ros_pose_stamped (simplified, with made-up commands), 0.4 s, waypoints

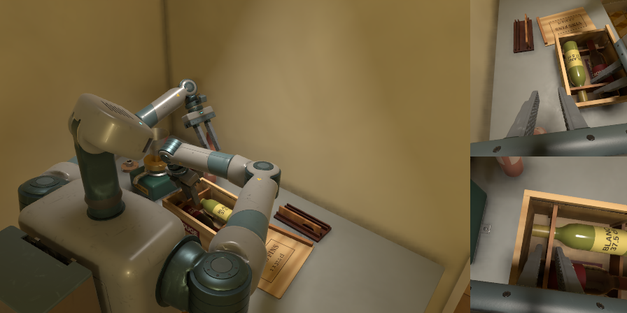R 585 198 76, 32 -7 -94, -20 -98 0, 25. L 742 208 216, -13 -56 -82, -98 22 0, 38. Base. Camera -282 -459 894, 76 42 -50, 50 -87 3
right_pose: {position: {x: 0.5850, y: 0.1981, z: 0.0762}, orientation: {x: 0.981, y: -0.101, z: 0.165, w: 0.017}}
right_gripper: {position: 0.0255}
left_pose: {position: {x: 0.7421, y: 0.2083, z: 0.2165}, orientation: {x: 0.597, y: -0.743, z: 0.187, w: 0.236}}
left_gripper: {position: 0.0381}
base: {forward: 0.0000, left: 0.0000, turn_left: 0.000}

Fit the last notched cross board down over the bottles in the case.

right_pose: {position: {x: 0.5792, y: 0.1986, z: 0.1105}, orientation: {x: 0.981, y: -0.101, z: 0.166, w: 0.017}}
left_pose: {position: {x: 0.7420, y: 0.2080, z: 0.2168}, orientation: {x: 0.597, y: -0.744, z: 0.187, w: 0.236}}
base: {forward: 0.0000, left: 0.0001, turn_left: 0.000}
